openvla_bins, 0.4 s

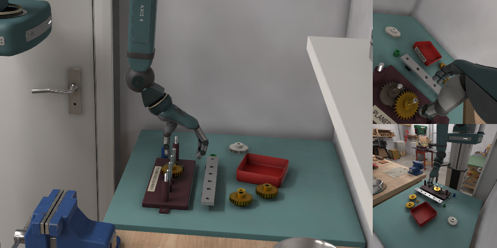R -8 73 1644, -2 93 37, 100 3 -2, 67, tips 15 6 125, 21 87 125, 4 88 126. Camera 775, 3 -93 -37

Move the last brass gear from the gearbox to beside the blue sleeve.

108 139 145 129 120 126 178 128 128 128 128 128 128 128 128 128
